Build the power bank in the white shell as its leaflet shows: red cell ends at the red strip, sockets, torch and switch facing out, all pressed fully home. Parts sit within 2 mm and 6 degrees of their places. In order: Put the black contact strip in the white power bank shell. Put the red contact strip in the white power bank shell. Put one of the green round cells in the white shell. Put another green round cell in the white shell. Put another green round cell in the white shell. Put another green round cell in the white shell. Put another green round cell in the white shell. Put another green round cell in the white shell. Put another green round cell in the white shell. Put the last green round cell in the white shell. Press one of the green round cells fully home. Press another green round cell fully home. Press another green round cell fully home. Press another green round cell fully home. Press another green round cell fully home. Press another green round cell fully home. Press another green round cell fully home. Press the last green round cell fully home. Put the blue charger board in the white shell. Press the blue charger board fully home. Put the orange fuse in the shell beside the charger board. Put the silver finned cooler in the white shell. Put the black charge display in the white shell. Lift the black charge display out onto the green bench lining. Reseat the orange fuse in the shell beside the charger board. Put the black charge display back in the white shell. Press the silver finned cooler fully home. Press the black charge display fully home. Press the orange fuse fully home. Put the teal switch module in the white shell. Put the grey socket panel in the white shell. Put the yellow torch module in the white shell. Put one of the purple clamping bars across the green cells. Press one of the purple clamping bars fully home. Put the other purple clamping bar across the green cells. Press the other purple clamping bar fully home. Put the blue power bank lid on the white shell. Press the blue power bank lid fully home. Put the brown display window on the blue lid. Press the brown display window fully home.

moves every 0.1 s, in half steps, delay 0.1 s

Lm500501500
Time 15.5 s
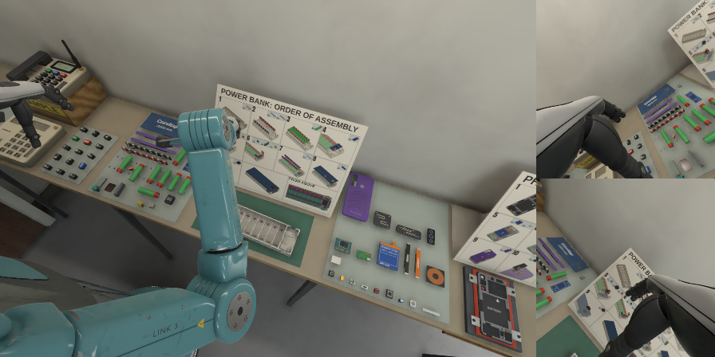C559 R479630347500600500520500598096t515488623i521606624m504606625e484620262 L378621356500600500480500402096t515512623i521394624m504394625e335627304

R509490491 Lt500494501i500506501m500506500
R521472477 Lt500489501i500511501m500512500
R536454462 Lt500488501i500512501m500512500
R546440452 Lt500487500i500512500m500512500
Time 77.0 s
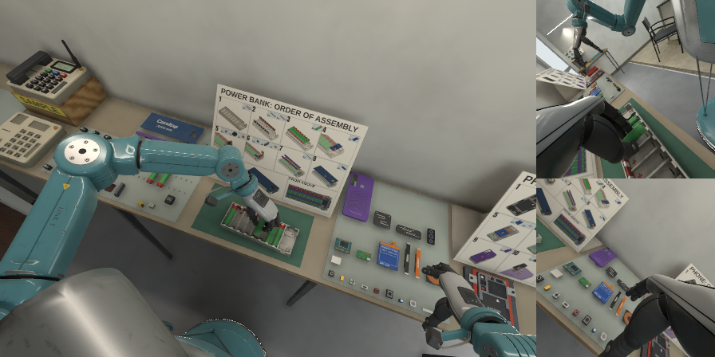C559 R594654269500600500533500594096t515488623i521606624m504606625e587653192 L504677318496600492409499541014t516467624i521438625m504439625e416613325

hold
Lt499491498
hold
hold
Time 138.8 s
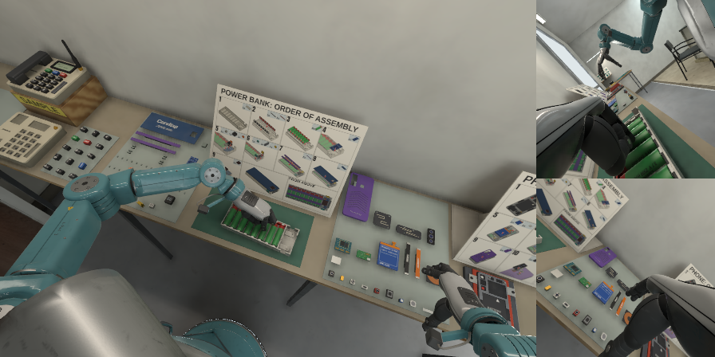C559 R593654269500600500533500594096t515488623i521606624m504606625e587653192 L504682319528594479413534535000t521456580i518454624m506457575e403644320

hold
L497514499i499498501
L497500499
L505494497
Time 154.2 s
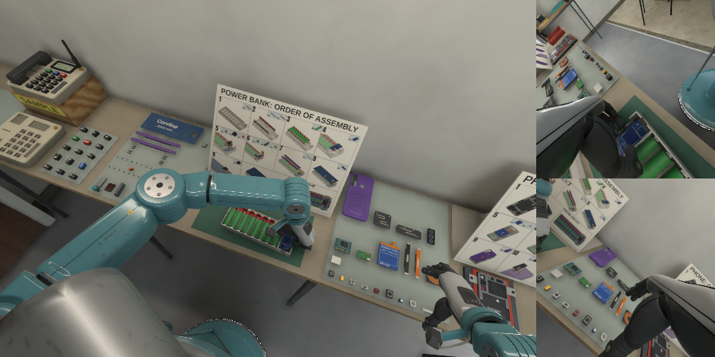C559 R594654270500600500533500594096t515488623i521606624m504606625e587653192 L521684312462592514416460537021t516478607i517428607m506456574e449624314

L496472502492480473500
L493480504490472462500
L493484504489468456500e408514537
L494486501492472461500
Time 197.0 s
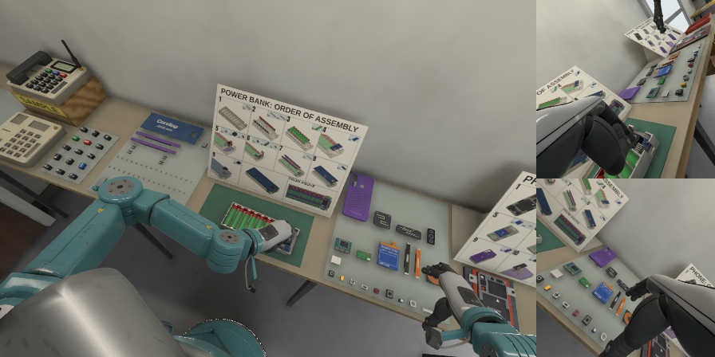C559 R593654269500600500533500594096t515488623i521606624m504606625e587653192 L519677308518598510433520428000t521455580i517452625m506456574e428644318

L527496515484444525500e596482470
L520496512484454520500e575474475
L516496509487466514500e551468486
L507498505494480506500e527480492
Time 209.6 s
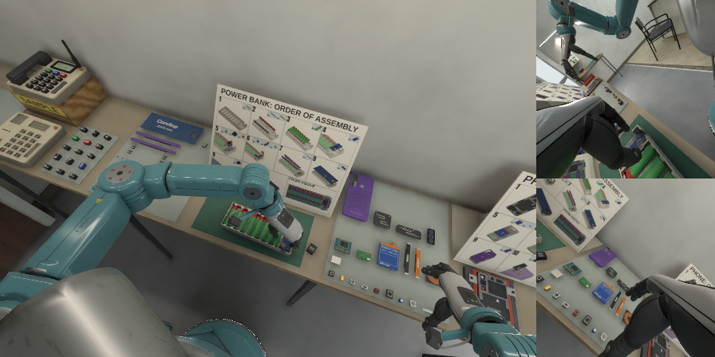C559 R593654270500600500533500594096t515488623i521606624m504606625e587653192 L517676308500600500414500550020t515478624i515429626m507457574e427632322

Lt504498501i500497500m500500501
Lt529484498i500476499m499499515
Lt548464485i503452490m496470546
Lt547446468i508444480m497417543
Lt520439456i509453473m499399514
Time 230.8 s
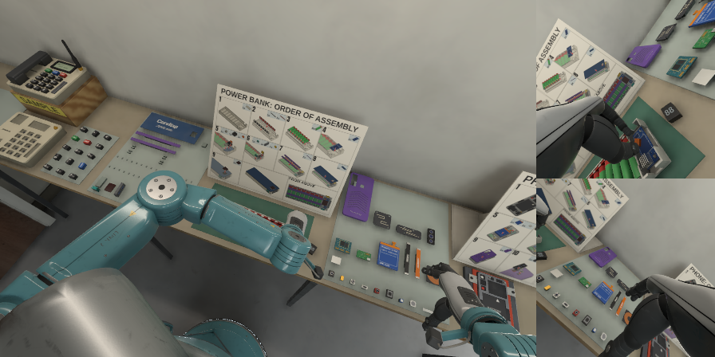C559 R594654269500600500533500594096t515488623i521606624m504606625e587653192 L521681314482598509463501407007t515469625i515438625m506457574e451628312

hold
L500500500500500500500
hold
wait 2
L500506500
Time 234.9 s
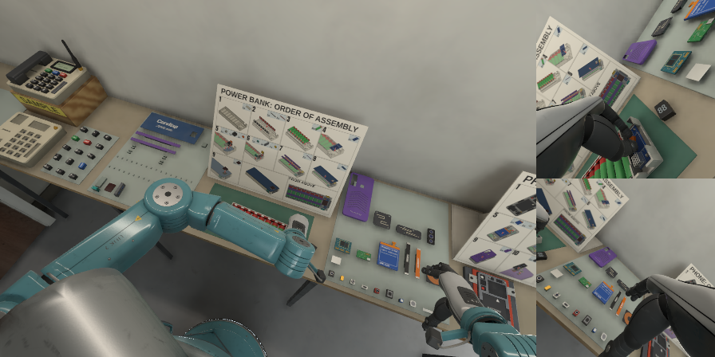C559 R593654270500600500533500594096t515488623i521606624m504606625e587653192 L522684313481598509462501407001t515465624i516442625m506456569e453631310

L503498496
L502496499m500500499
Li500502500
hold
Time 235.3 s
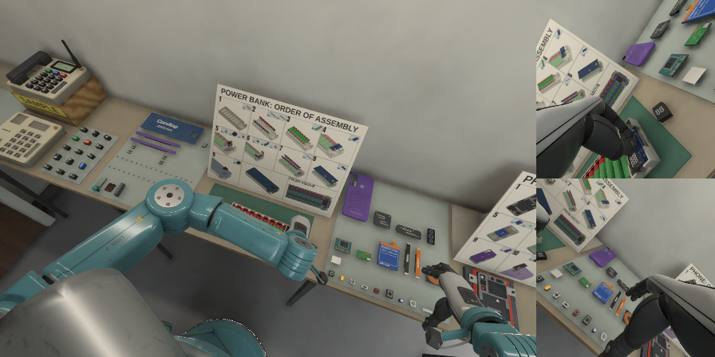C559 R593654270500600500533500594096t515488623i521606624m504606625e587653192 L523683312481598508462500408000t516461623i516446624m506456569e454630310

hold
Lt500502501i500498501m500500506
Lt499499501i500501501
Li500502501
Lt499497500i500504500
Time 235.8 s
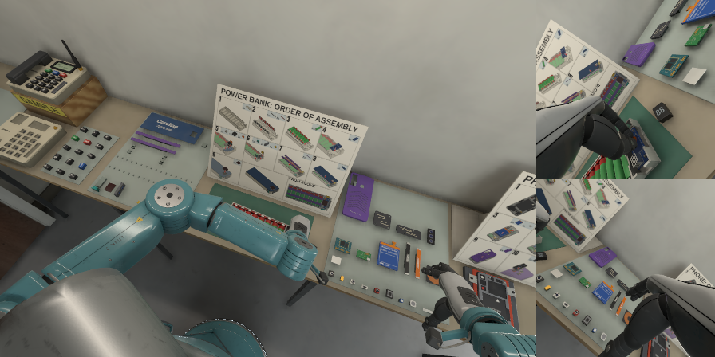C559 R593654269500600500533500594096t515488623i521606624m504606625e587653192 L523683312481598509462501408000t515461624i516445626m506457574e454630310

Lt500499500
L500500500t501498499
L498494501499504498500t501501500i500499500
L498488501499512494500t500506500i499494500
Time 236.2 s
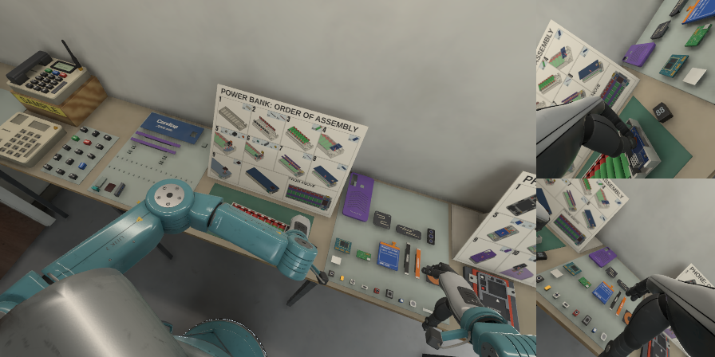C559 R593654270500600500533500594096t515488623i521606624m504606625e587653192 L523683312481598508462500408000t515460624i516447626m506456574e453630310

L496488502495528491500t500509500i499490500
L497492504491544487500t500508500
L496494505489554483500
L496494505487556484500e423500538
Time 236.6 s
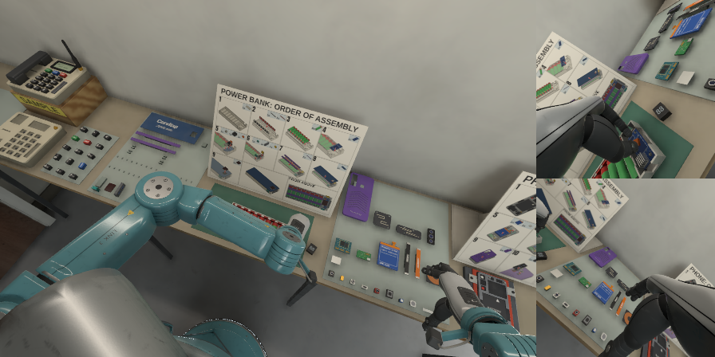C559 R593654270500600500533500594096t515488623i521606624m504606625e587653192 L523681313493599507436501423007t515469624i515438626m506456574e442630317

L496494505488548486500
L498494505490534490500
L499498503493518495500
L500500500497508499500
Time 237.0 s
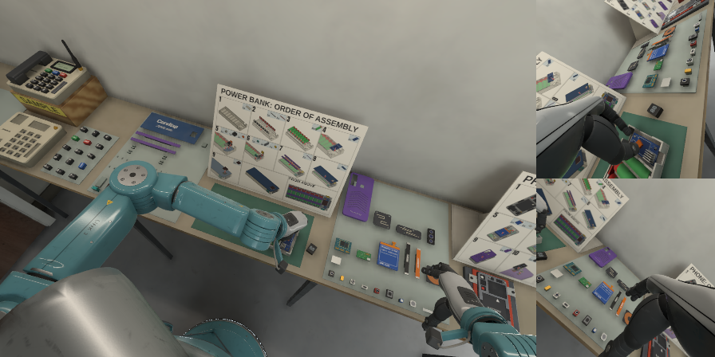C559 R593654270500600500533500594096t515488623i521606624m504606625e587653192 L522680313501600502419502441008t515469624i515437626m506456574e431630321

hold
hold
hold
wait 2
L498506501500484500500t500499500i500503499
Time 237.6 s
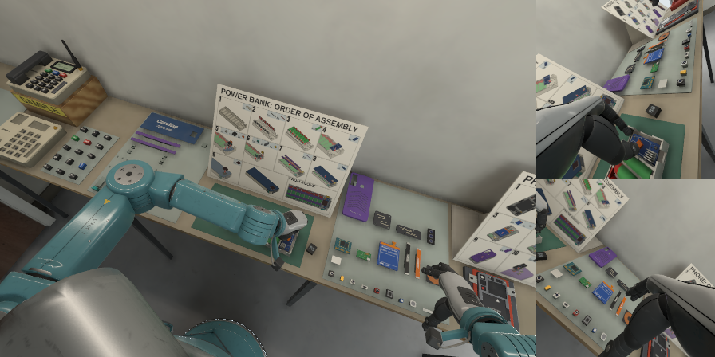C559 R593654270500600500533500594096t515488623i521606624m504606625e587653192 L522680313501600501418501443008t515469624i515437626m506456574e431630321

L496512500500472500500t500496499i500505498m500500498
L496514497498468501500t500499500i500502500m499500500
L497512499500472500500t500497500i500502500m500500498
L498510501500484500500t500498500m500500497
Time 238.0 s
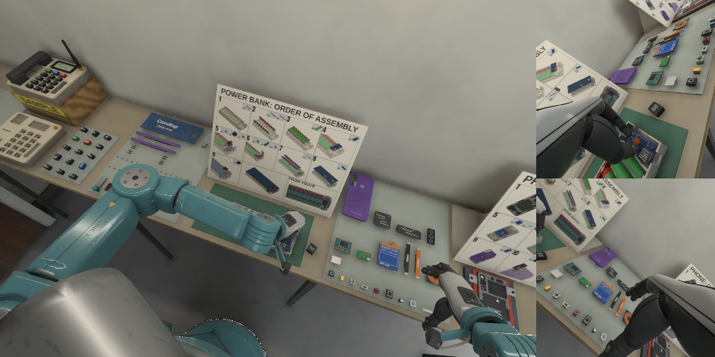C559 R593654270500600500533500594096t515488623i521606624m504606625e587653192 L522682313501600500432501427004t515467624i516441625m506456573e435633319

L498510501500494500500i500503499
L500508500t500501500i500498500m500500502
L500506500m500500502
L500504500m500500502
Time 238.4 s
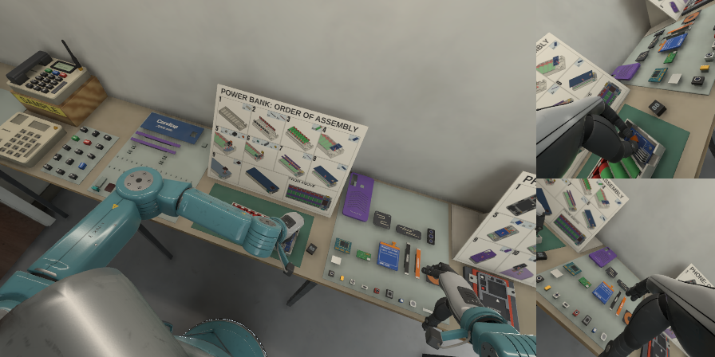C559 R593654270500600500533500594096t515488623i521606624m504606625e587653192 L522684313501600500434501425003t515466624i516441625m506456573e435634319

Lm500500501
hold
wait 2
Lt500499501i500500501
L500502500t500496501i500503501
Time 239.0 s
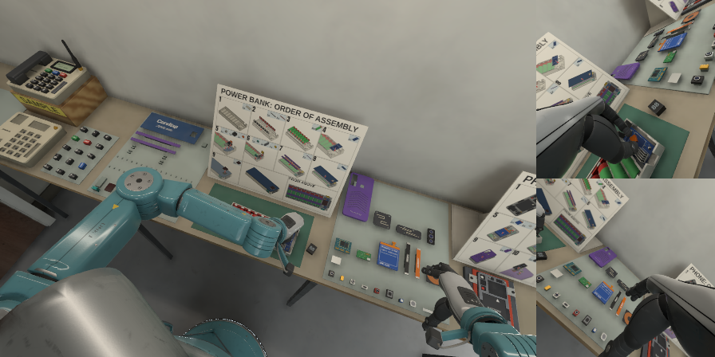C559 R593654269500600500533500594096t515488623i521606624m504606625e587653192 L522684313501600500433501425004t515467624i516440625m506456574e435634319

Lt500496500
Lt500494500i501506500
Lt500496499i500503499
Lt500494498i501506498m500500499
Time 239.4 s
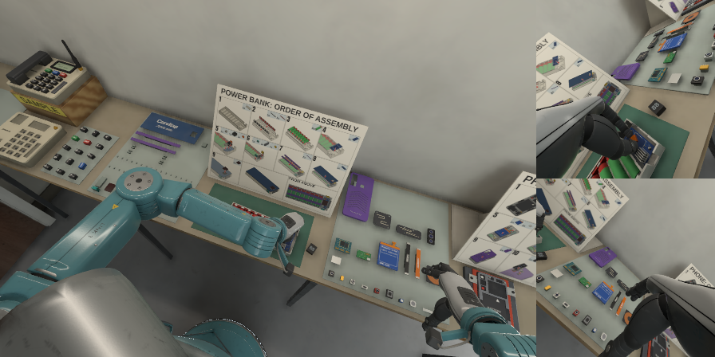C559 R593654269500600500533500594096t515488623i521606624m504606625e587653192 L522684313501600500433501425001t515465625i516442626m506456574e435634319

Lm500500497
hold
Lm500500497
hold
Lm500500497
hold
L501502497500508500500e499492503
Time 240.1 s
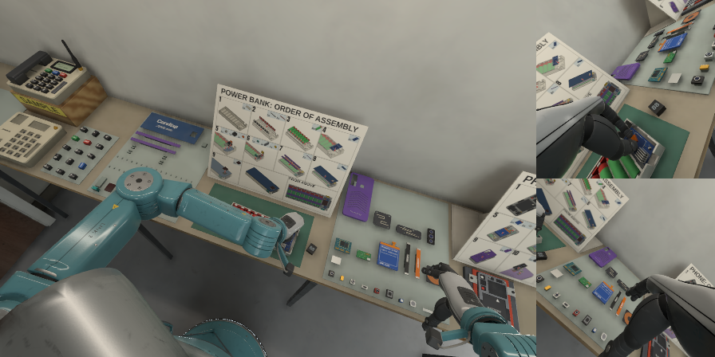C559 R593654269500600500533500594096t515488623i521606624m504606625e587653192 L522684313501600501433501425000t515464625i516443626m506456569e435634319

L503502496500516500500
L503502496500526500500
L504502495500532500500
L503502494500538500500
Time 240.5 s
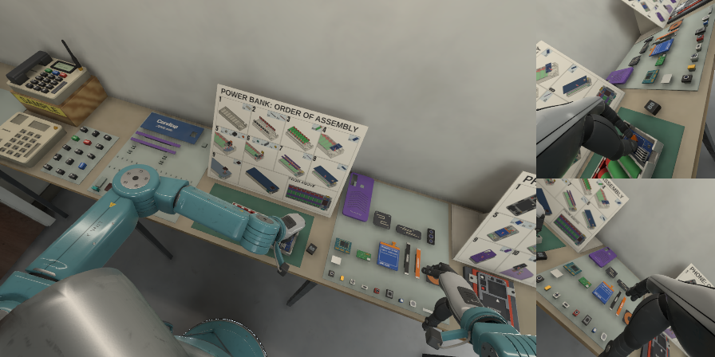C559 R593654270500600500533500594096t515488623i521606624m504606625e587653192 L522684312501600501419501441000t515464624i516443626m506456568e432633320

L502502495500542500500
L501502497498540501500
L503502496498538501500
L503502496500538500500
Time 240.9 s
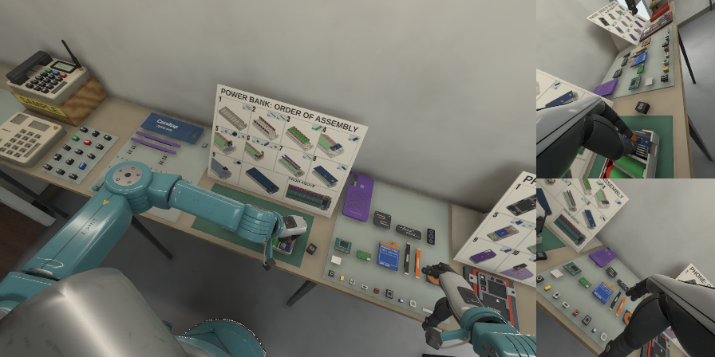C559 R593654269500600500533500594096t515488623i521606624m504606625e587653192 L523684311500600500407500463000t515464624i516443626m506456568e429632322

L504502498500538500500e493488504
L504502498500538500500
L504502498500540500500
L504502498500542500500
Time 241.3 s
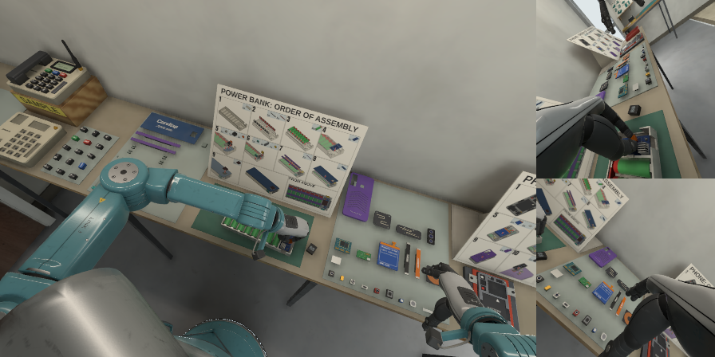C559 R593654269500600500533500594096t515488623i521606624m504606625e587653192 L523684310501600500400501492000t515464624i516443626m506456568e428630322

L503502501500542500500
L502502499498540501500
L502502499498538501500
L501502497500530500500
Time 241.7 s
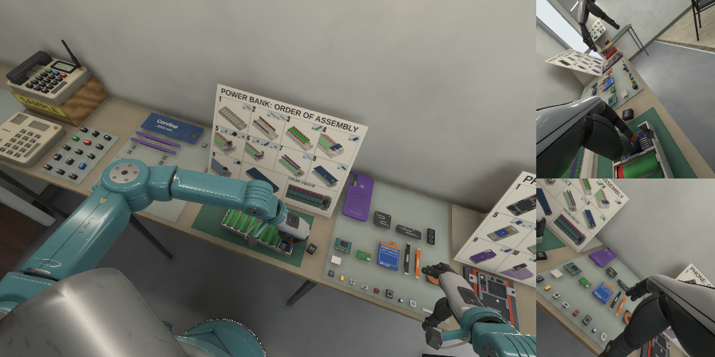C559 R593654269500600500533500594096t515488623i521606624m504606625e587653192 L524684310500600500403500524000t515464624i516443626m506456568e429631322

L501502497499522498500
L502502499499512498500
L500502500500504500500
Lt501495499
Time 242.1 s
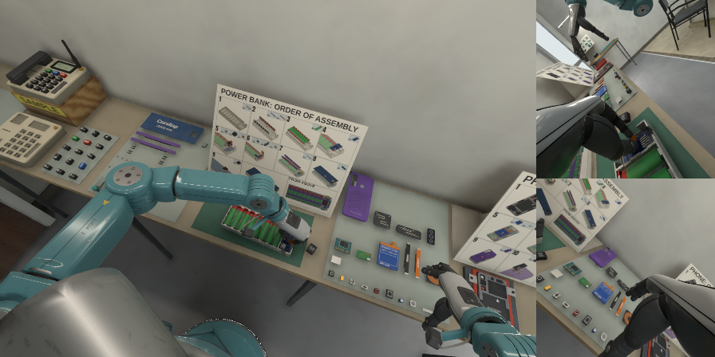C559 R593654269500600500533500594096t515488623i521606624m504606625e587653192 L524684310501600499405501532000t515464624i516443626m506456568e430632321

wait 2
L500502500
L502502499
L504502498
L504502498
L504502498
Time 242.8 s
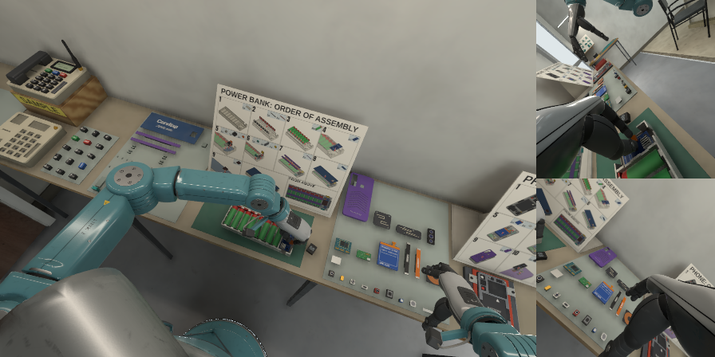C559 R593654269500600500533500594096t515488623i521606624m504606625e587653192 L525684310501600499405501532000t515464625i516443626m506456568e431632321

hold
L502502499
hold
hold
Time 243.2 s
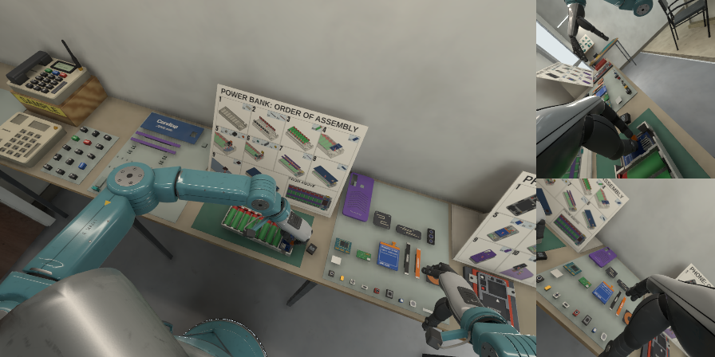C559 R593654269500600500533500594096t515488623i521606624m504606625e587653192 L525684310501600499405501532000t515464625i516443626m506456568e431632321

hold
hold
L502502499
L504502498
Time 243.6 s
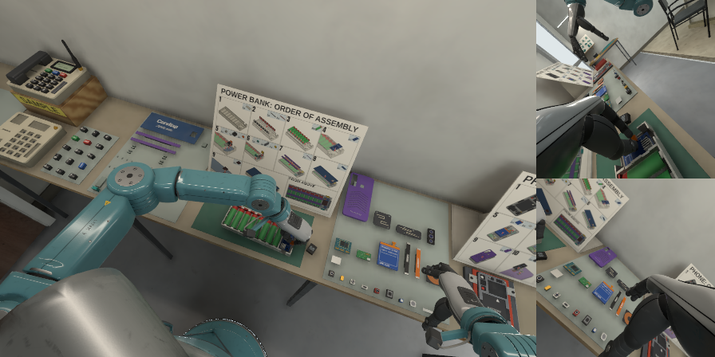C559 R593654269500600500533500594096t515488623i521606624m504606625e587653192 L525684310501600499405501532000t515464625i516443626m506456568e431632321

hold
hold
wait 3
Lt501497499i500502499
Lt500499500i500500501
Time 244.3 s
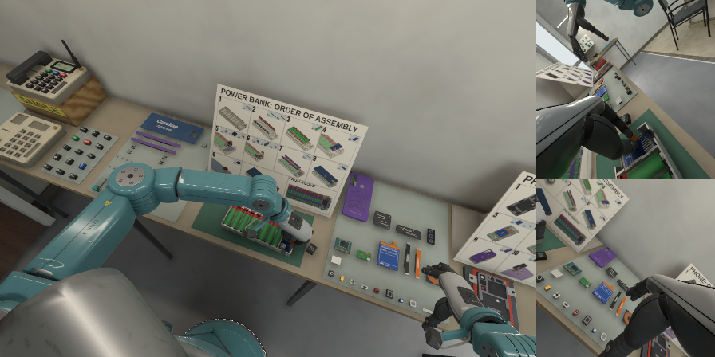C559 R593654269500600500533500594096t515488623i521606624m504606625e587653192 L525684309501600499405501532000t515464625i516443626m506456568e431632321

Lt500501500i500499500
Lt500502500i500499500
Lt500503500i500498499
Lt500504500i500497499
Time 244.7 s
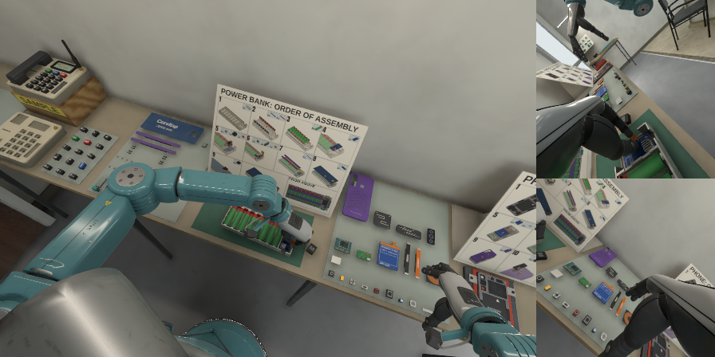C559 R593654269500600500533500594096t515488623i521606624m504606625e587653192 L525684309501600499405501532001t515465625i516442626m506456568e431632321

Lt500506500i499496500
Lt500506500
Lt500506500
Lt500504501
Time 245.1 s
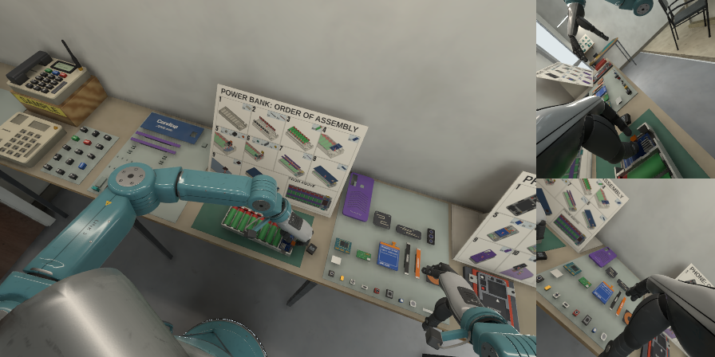C559 R593654269500600500533500594096t515488623i521606624m504606625e587653192 L525684309501600499405501531007t515469624i515438626m506456568e431632321

Lt500503501
L501500502
hold
L500500500
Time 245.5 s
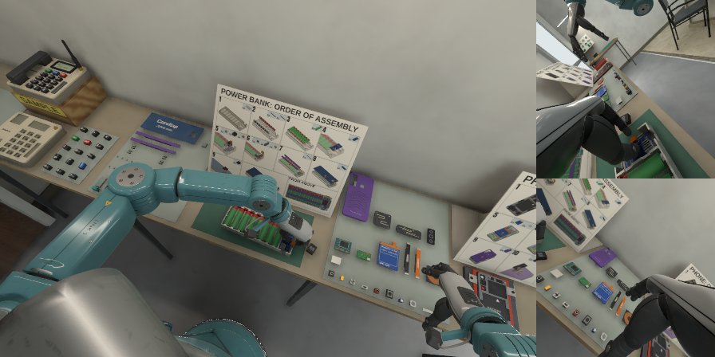C559 R593654269500600500533500594096t515488623i521606624m504606625e587653192 L526684309501600499405501531009t516471625i515438626m506456568e432632321

hold
L498500501
Lt500500501
hold
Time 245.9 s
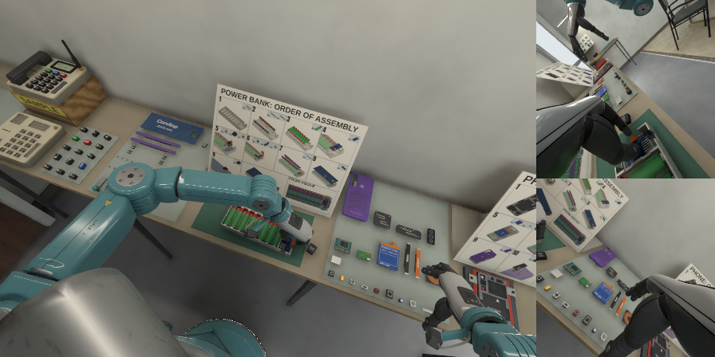C559 R593654269500600500533500594096t515488623i521606624m504606625e587653192 L525684310501600499405501531010t515472625i515438626m506456568e431632321

hold
L500496500t500499500
L500492500499500503500t500499499i501500500
L504492503495500512500t500498499m500500502
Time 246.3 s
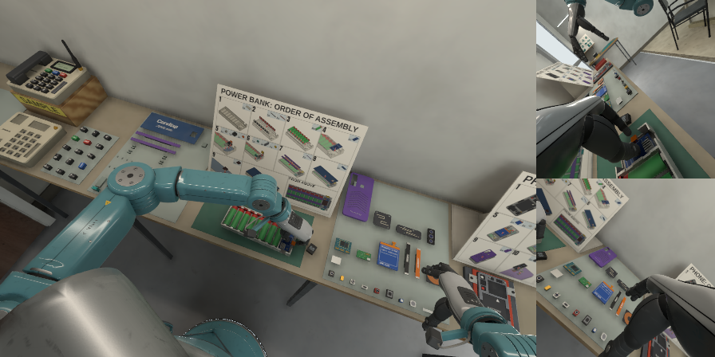C559 R593654270500600500533500594096t515488623i521606624m504606625e587653192 L525683310500600499405500531009t515471625i515438626m506456568e432632321

L508498502489500522500t500498499i500501500
L508502502488498527500m500500502
L505504502488498527500t499498500m500500502
L505504502488496527500m500500502
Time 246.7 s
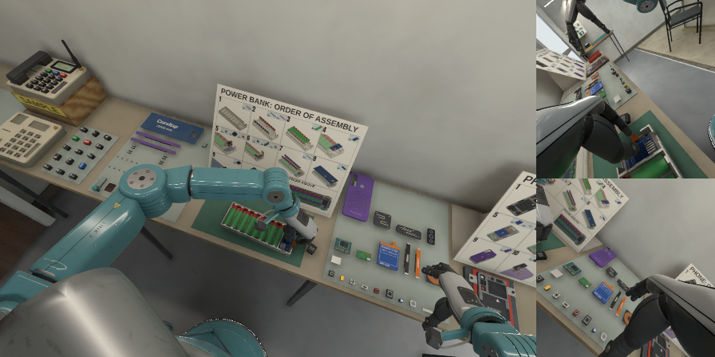C559 R594654270500600500533500594096t515488623i521606624m504606625e587653192 L526683310482598490406486531006t515469625i516439626m506456571e442630317

L506504503488496527500t500499500m500500502
L506504503488496527500m500500502
L505504502489494526500m500500502
L504502500493496517500
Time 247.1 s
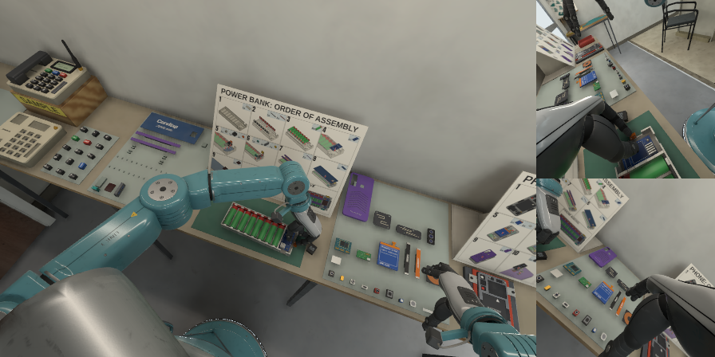C559 R594654270500600500533500594096t515488623i521606624m504606625e587653192 L526684310462590479410469530005t515467625i516439626m506456573e455628309

Lm500500501
hold
hold
hold
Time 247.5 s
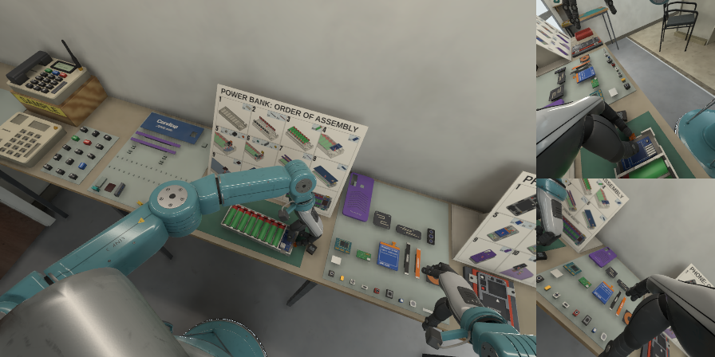C559 R593654270500600500533500594096t515488623i521606624m504606625e587653192 L526684310461590479410468530005t515467625i516439626m507456574e457628308

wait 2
L500494500
L502490499
L502488499
L500490500
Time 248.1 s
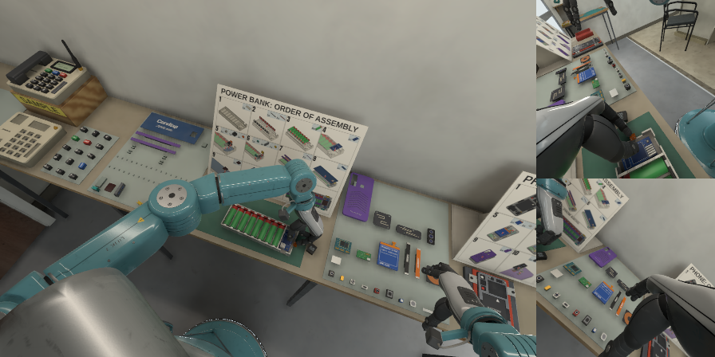C559 R593654269500600500533500594096t515488623i521606624m504606625e587653192 L527682310461590479410468530005t515467625i516439626m507456574e457627308

L496494500505504488500e471492525
L493498499511510478500
L488500500512512473500
L490500499511510471500
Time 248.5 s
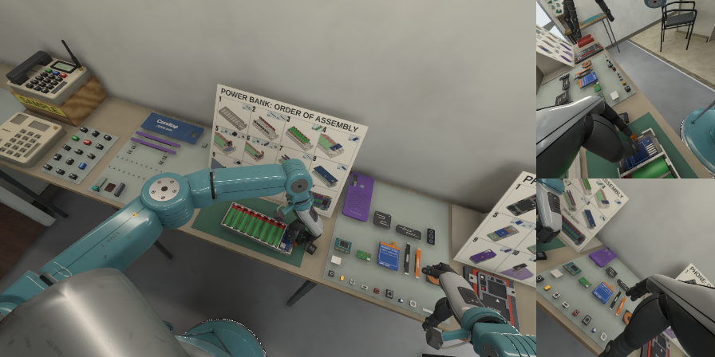C559 R593654270500600500533500594096t515488623i521606624m504606625e587653192 L526682310470594486409476533005t515467625i516439626m507456574e448627314

L490500499511508471500
L490500499511508474500
L490500499511508474500
L492500498511506474500
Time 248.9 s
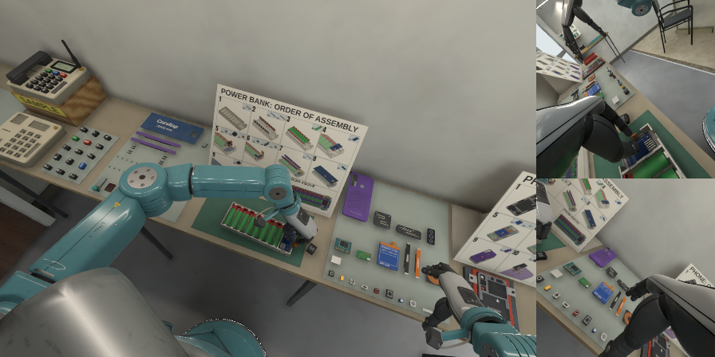C559 R593654269500600500533500594096t515488623i521606624m504606625e587653192 L525682310492600497408494538005t515467625i516439626m507456574e436629320

L495500498507504483500
hold
hold
L500502500
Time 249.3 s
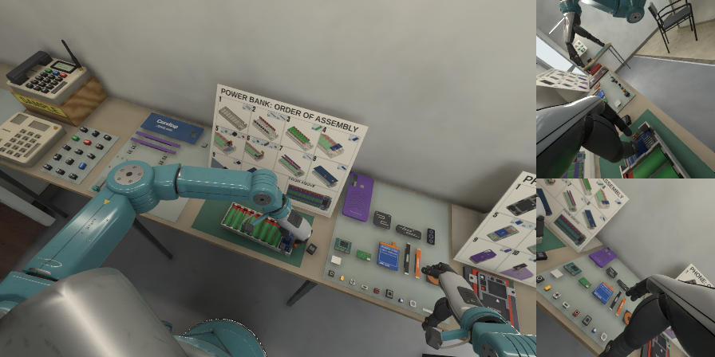C559 R593654269500600500533500594096t515488623i521606624m504606625e587653192 L524682310500600500408500539005t515467625i516439626m507456574e432631321

hold
hold
hold
L507500496t500497499i500504499
L511500492t500495499i501506499m500500498
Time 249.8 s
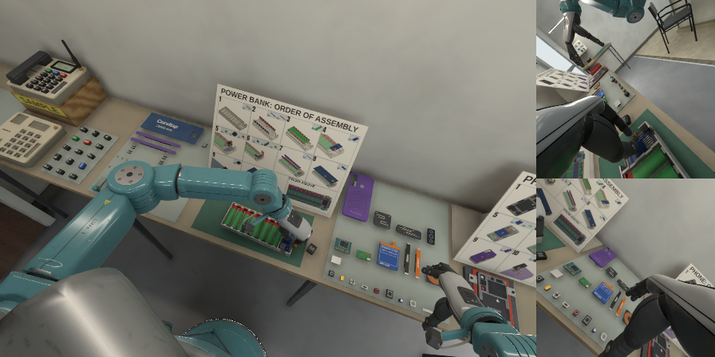C559 R593654270500600500533500594096t515488623i521606624m504606625e587653192 L525682309500600500408500539003t515466624i516441625m507456574e432631321

L515502490t500498499i500503499m499500500
L514502492t500497499i500503499m500500498
L509502495t500501501i500498501m500500501
L504500498m500500501
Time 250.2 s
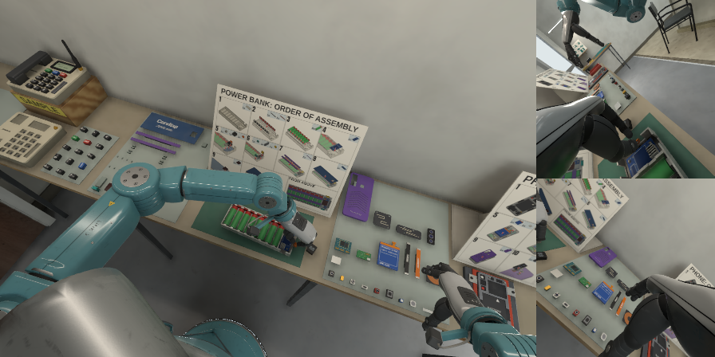C559 R594654269500600500533500594096t515488623i521606624m504606625e587653192 L527682308500600500408500539000t515464624i516443625m506456573e435631320

hold
Li500499500
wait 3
L502506499
L502512499499502498500
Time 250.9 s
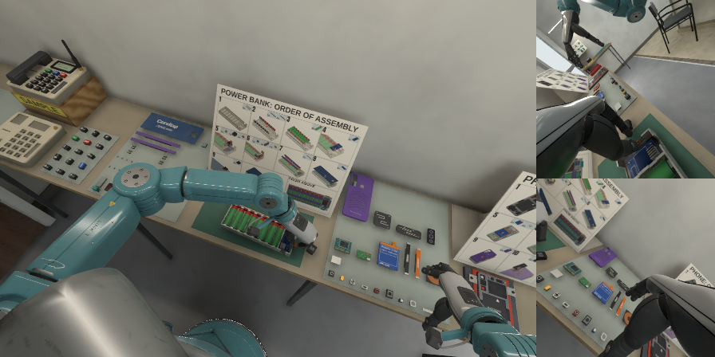C559 R593654270500600500533500594096t515488623i521606624m504606625e587653192 L527682308500600500408500539002t515465625i516441626m506456574e435631320

L502512499
L503506501
L504504498
hold
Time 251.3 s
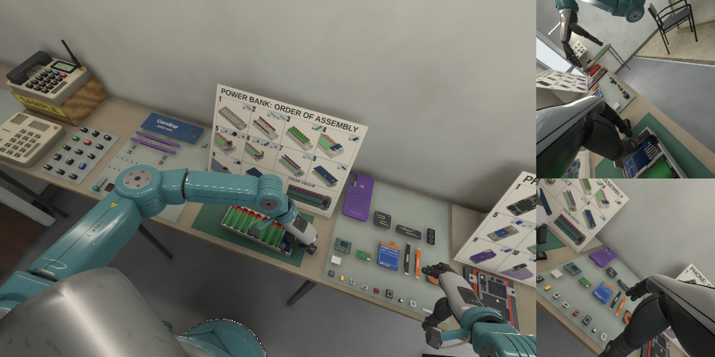C559 R593654269500600500533500594096t515488623i521606624m504606625e587653192 L528684308500600500408501540002t515465625i516441626m506456574e436633319

L504500498
L504500498
L504500498
L504502498
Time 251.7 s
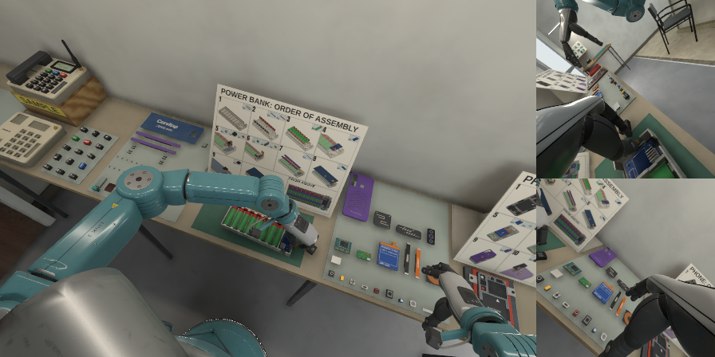C559 R593654269500600500533500594096t515488623i521606624m504606625e587653192 L529684307500600500408501540002t515465625i516441626m506456574e436633319

L504502498
L504502498t500500499
hold
hold
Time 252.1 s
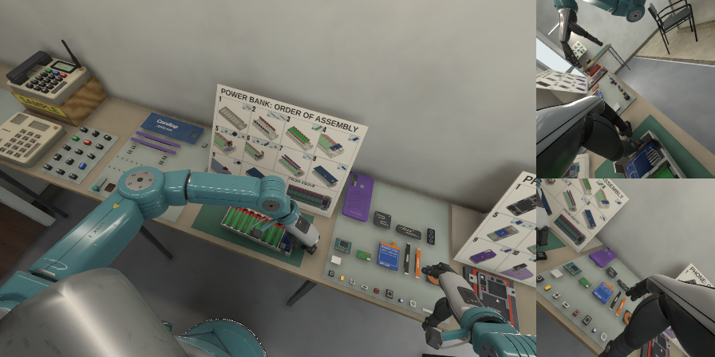C559 R593654269500600500533500594096t515488623i521606624m504606625e587653192 L529684307500600500408500540001t515465624i516441626m506456574e437633319

hold
hold
Lt500501501
hold
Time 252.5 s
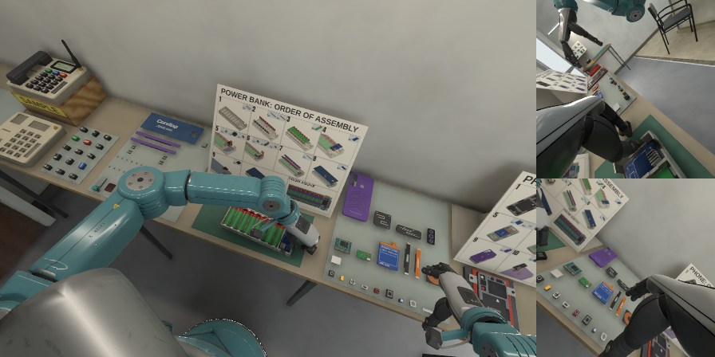C559 R593654269500600500533500594096t515488623i521606624m504606625e587653192 L529684307500600500408501540001t515465624i516441626m506456574e437633319

hold
hold
hold
L498494501
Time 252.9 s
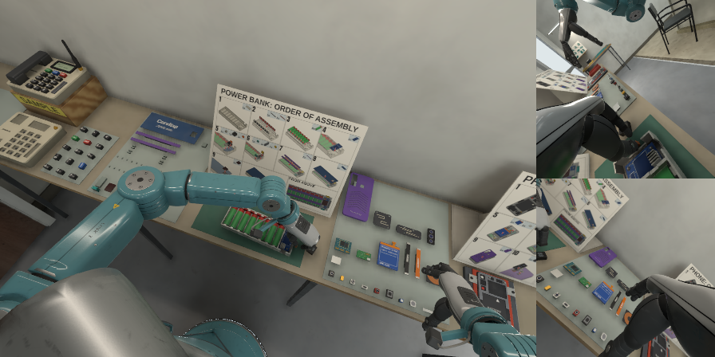C559 R593654269500600500533500594096t515488623i521606624m504606625e587653192 L529684307500600500408501540002t515465624i516441626m506456574e437633319

L496488502502498499500t500503500i499498500
L496480502502488499500
L498478501502474499500t500502500e485470510
L498486501502452499500
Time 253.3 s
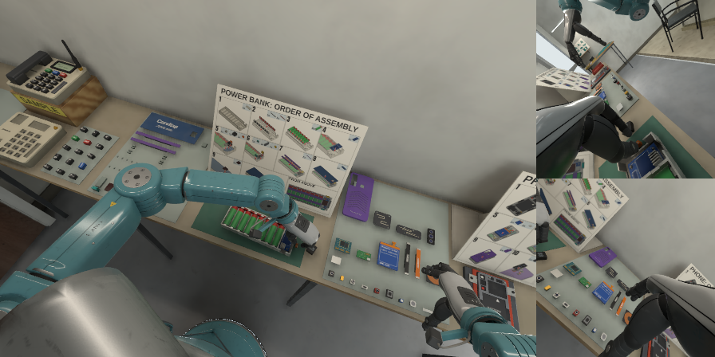C559 R593654270500600500533500594096t515488623i521606624m504606625e587653192 L529680307501600501404500527005t515468624i515440626m506456574e435629320

L498494501504434500500
L498498501504424500500
L500498500504420500500
L502500499504418500500
